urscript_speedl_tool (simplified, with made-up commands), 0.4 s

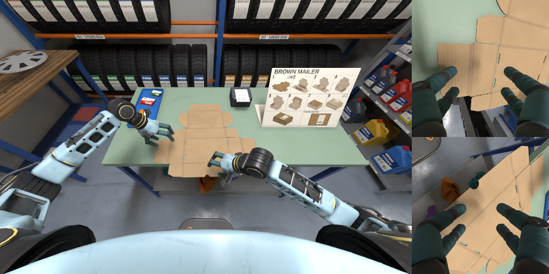R 50 548 231, -46 84 31, -72 -55 42, 44, tips 18 -28 131, 19 32 131, -19 34 132, -19 -32 131. L -192 522 355, 38 92 10, 92 -39 11, 68, tips 19 42 131, 19 -42 131, -19 -43 131, -19 42 131. Base. Head 0 55. Camera 1489, 0 82 57, 100 0 0

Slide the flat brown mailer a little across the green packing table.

right: speedl(in_tool([0.112, -0.046, 0.036, -1.02, -0.27, 0.26]), a=5)
right: rq_move(187)
right: set_thumb([0.000, 0.002, 0.000])
right: set_index([0.000, -0.011, -0.002])
right: set_middle([0.000, -0.015, -0.002])
right: set_ring([0.000, 0.012, -0.002])
left: speedl(in_tool([0.076, 0.010, -0.030, -0.55, 0.12, -0.18]), a=5)
left: rq_move(95)
left: set_thumb([0.000, 0.000, 0.000])
left: set_index([0.000, 0.000, 0.000])
left: set_middle([0.000, 0.000, 0.000])
left: set_ring([0.000, 0.000, 0.000])
set_base([0.000, 0.000, 0.000])
set_head([0.00, 0.00])
